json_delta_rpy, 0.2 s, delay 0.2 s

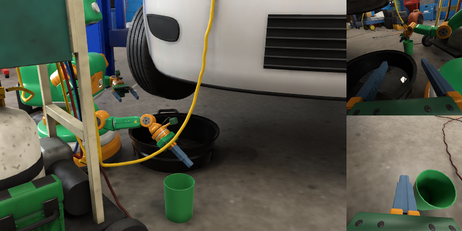R 592 -268 167, 75 -28 -60, -34 -94 2, 0. L 230 137 285, 61 -77 -18, -79 -62 1, 80. Camera 704 -1255 720, -16 93 -34, 99 17 0

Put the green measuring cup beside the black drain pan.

{"right": {"position": {"x": 0.3, "y": -0.1, "z": -0.5}}}
